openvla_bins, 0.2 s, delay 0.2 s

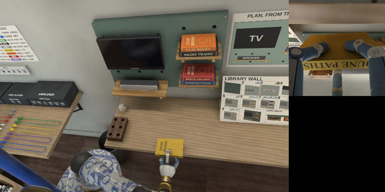R 148 332 1221, 19 -75 64, -93 -35 -13, 33, tips 0 -27 147, 25 11 146, -15 11 143. Base. Camera 1186, -18 -66 -73

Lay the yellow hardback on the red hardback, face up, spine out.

136 98 108 131 129 127 32 128 131 127 125 131 127 128 128 128 128 128 128
